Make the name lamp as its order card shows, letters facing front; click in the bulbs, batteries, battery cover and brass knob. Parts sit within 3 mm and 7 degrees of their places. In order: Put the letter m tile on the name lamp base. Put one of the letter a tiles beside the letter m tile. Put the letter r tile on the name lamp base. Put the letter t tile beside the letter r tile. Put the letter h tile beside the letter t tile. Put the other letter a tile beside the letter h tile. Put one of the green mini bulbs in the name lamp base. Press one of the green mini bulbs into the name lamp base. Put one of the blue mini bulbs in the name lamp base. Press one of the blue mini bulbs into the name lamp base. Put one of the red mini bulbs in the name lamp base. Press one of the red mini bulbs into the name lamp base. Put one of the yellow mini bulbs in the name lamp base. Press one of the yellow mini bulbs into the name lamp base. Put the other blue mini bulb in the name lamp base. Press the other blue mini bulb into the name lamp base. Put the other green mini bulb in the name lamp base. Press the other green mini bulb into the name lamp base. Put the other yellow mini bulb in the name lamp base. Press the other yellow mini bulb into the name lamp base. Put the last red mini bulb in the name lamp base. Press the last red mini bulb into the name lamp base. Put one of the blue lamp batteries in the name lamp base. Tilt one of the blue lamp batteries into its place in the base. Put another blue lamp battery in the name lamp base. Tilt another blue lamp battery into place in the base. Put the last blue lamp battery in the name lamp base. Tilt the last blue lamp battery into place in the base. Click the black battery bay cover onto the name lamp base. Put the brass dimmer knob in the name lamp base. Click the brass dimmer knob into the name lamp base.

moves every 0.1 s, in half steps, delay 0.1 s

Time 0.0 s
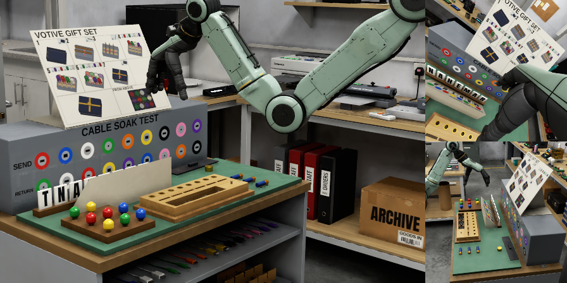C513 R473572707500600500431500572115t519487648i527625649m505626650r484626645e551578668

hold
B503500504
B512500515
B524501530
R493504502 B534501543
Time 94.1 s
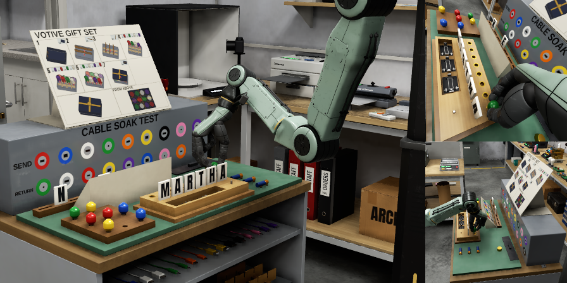C513 R505629734518598487402517493015t520538648i531571650m508572650r487552568e572601684

R500506500499500498500
hold
hold
R501498498
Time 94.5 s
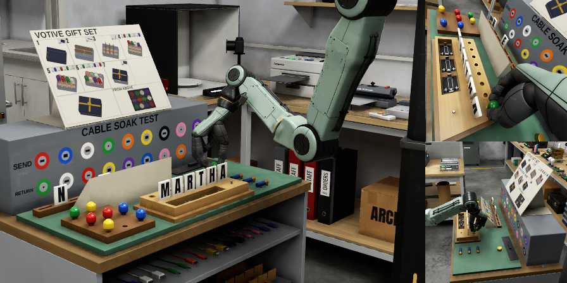C513 R505630734518597487402518493014t520538648i531571650m508572650r487552568e571601685

R501494498
R499494498
R497496497
R499502498
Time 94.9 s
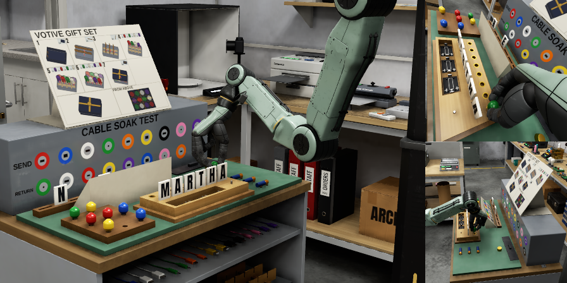C513 R505629733519597487402518493015t520538648i531571650m508572650r487552568e571601685

R500506500
R500508500
R500506500
R500506500
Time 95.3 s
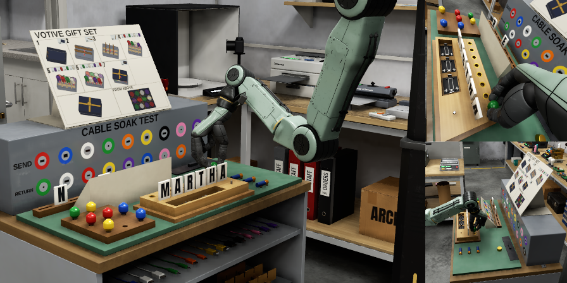C513 R505629733519597487402518493015t520538648i531571650m508572650r487552568e571601684

hold
hold
R501500498
R501494498t500512497
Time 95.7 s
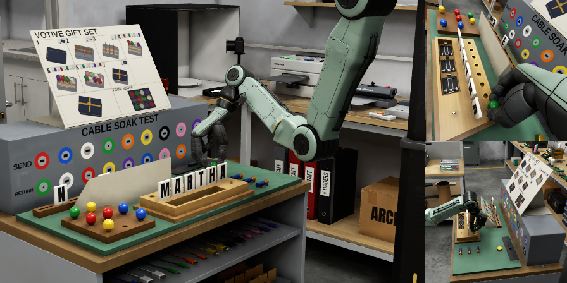C513 R504630733518597487402518493014t520538648i531571650m508572650r487552568e571601685

R499494502
R500496506
R501502504
R499506502
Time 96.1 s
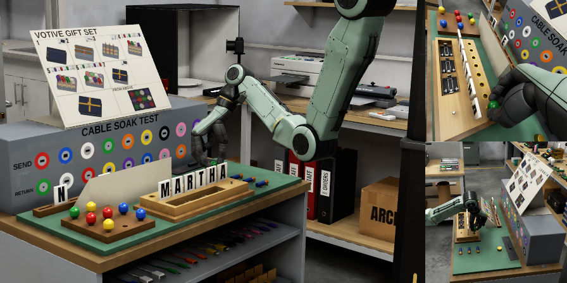C513 R505629734519597487402518493015t519538648i531571650m508572650r487552568e571601685

R500508500
R500506500
hold
hold
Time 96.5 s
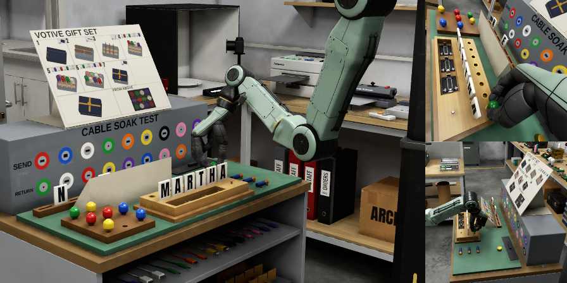C513 R504629734519597487402518493014t519538648i531571650m508572650r487552568e571601685

R500498500
R501494498
R499494496
R498496493
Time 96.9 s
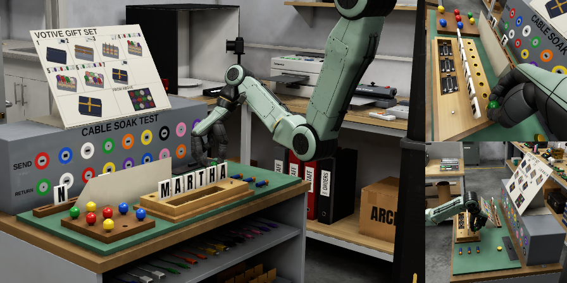C513 R504629734519597487402518493015t519538648i531571650m508572650r487552568e571601685

R497502495
R499506498
R500508500
R500508500
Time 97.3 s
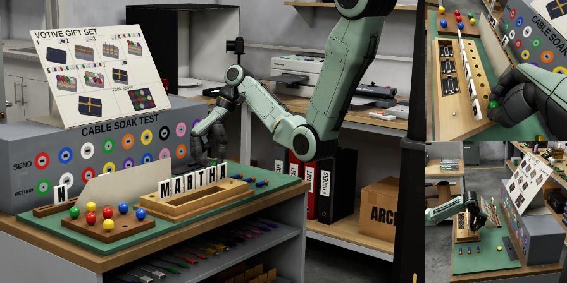C513 R504629733519597487402518493015t519538648i531571650m508572650r487552568e571601685

hold
hold
R500498500
R500494500
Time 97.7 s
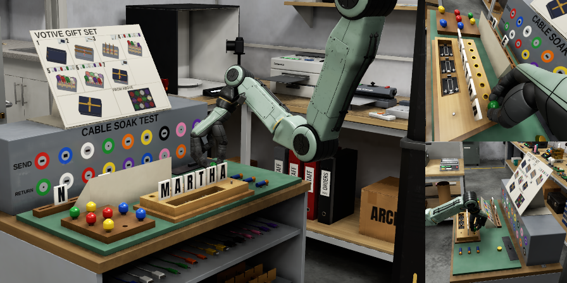C513 R504630733518597487402518493014t519538648i531571650m508572650r487552568e571601685

R501494504
R500496506
R501502504
R499506502
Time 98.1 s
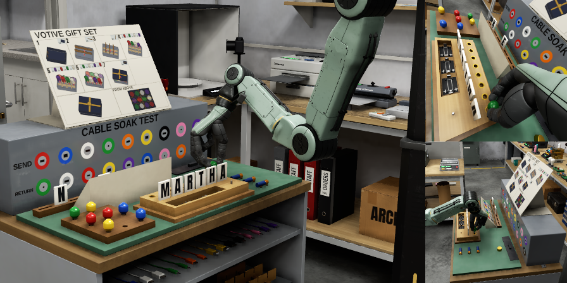C513 R504629734519597487402518493015t519538648i531571650m508572650r487552568e571601685

R500508500
R500506500
R500504500
hold
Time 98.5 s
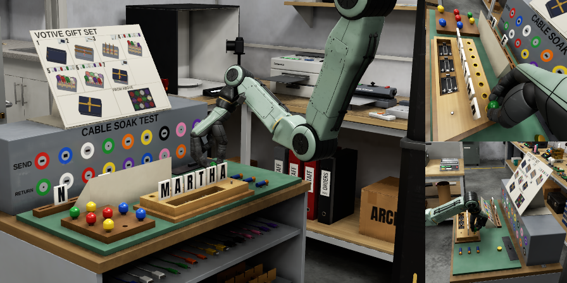C513 R504630734519597487402518493014t519538648i531571650m508572650r487552568e571601685

hold
R500498500
R502492499
R506492495
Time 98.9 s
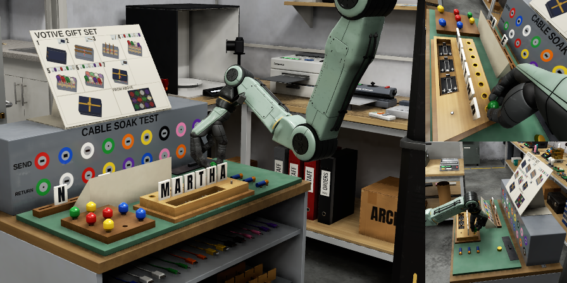C513 R504630734519597487402518493015t519538648i531571650m508572650r487552568e571601685

R506496493
R506502495
R502506499
R500508500
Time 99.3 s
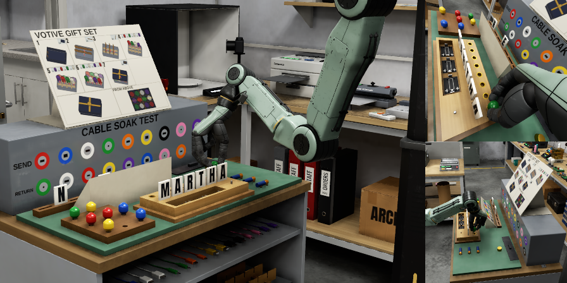C513 R505629733519597487402518493015t519538648i531571650m508572650r487552568e571601685

R500508500
hold
hold
R501500498
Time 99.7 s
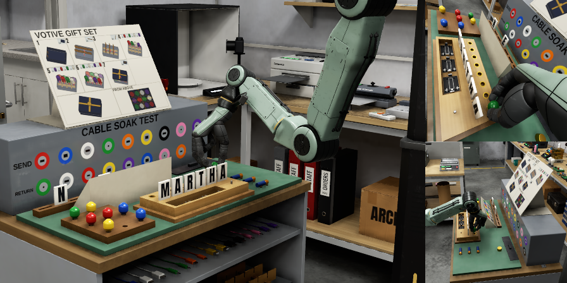C513 R505629733518597487402518493014t519538648i531571650m508572650r487552568e572601684

R500494500
R499494504
R500496506
R501502504
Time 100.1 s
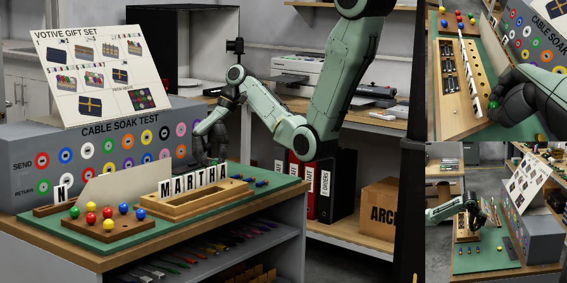C513 R505629733519597487402518493015t519538648i531571650m508572650r487552568e571601685

R499506502
R499508502
R500508500
hold
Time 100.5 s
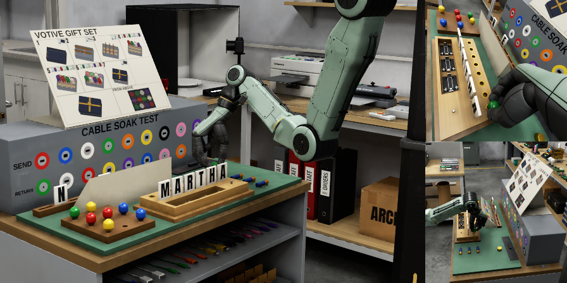C513 R505629734519597487402518493014t519538648i531571650m508572650r487552568e571601685

hold
R499496498
R497488495
R497490497
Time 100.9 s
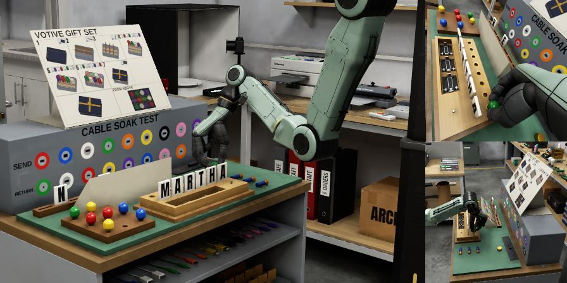C513 R505629734519597487402518493015t519538648i531571650m508572650r487552568e571601685

hold
hold
hold
R500502500501500502500
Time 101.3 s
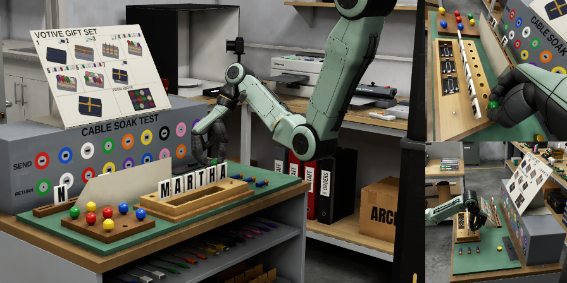C513 R505628733519597487402518493015t519538648i531571650m508572650r487552568e571601685

R502504501501500504500
R502506499
R502508499
R500508500
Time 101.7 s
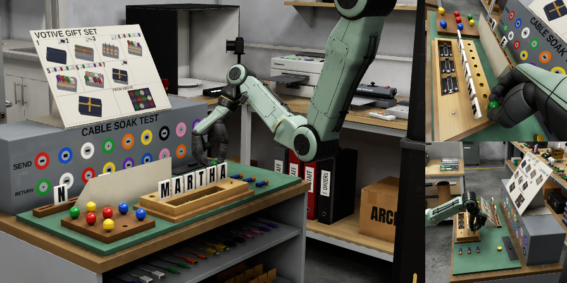C513 R505629734517598487402516493015t519538648i531571650m508572650r487552568e572601684

R500508500
hold
hold
R500498500
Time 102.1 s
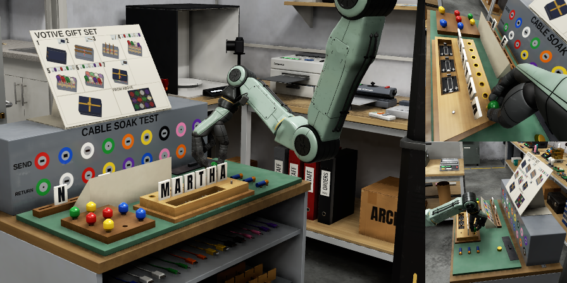C513 R505630734517598487402516493014t519538648i531571650m508572650r487552568e572601684

R500494500
R498494499
hold
R498502499
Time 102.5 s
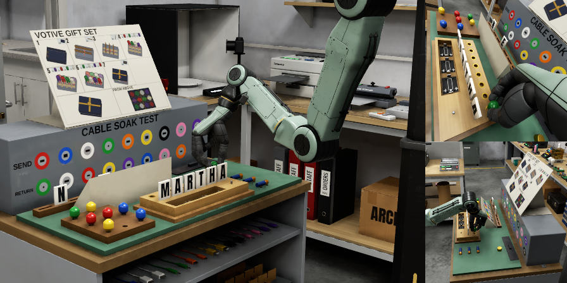C513 R505629734517598487402516493015t519538648i531571650m508572650r487552568e572601684

R498506499
R500508500
R500506500
R500504500
